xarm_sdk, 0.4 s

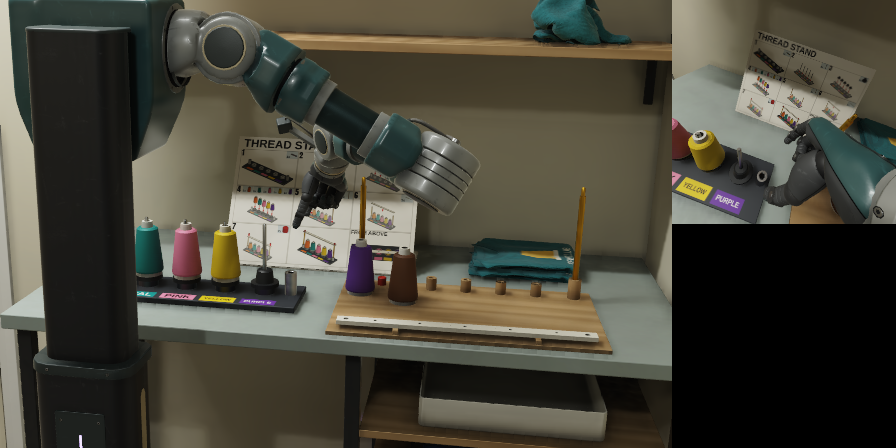R 432 -206 176, 3 37 -93, 100 -5 1, 49, tips 15 3 125, 14 90 126, 7 43 74, -10 40 66, -22 39 60. Base. Camera -1196 -501 602, 96 14 -26, 15 -99 2
arm.set_servo_cartesian([432.3, -205.7, 176.1, 179.5, -22.0, 87.5])
arm.set_gripper_position(431)
arm.move_thumb(15.3, 3.1, 124.5)
arm.move_index(14.5, 90.3, 125.5)
arm.move_middle(6.6, 43.4, 73.9)
arm.move_ring(-9.9, 40.3, 65.7)
arm.move_little(-21.6, 39.2, 59.7)
base.move(0.0, 0.0, 0.0)

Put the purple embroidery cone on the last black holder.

arm.set_servo_cartesian([439.2, -293.0, 164.2, 179.9, -21.3, 70.7])
arm.set_gripper_position(436)
arm.move_thumb(15.4, 3.3, 124.5)
arm.move_index(14.5, 90.5, 125.5)
arm.move_middle(6.6, 43.6, 73.5)
arm.move_ring(-10.0, 40.3, 65.5)
arm.move_little(-21.5, 38.7, 59.8)
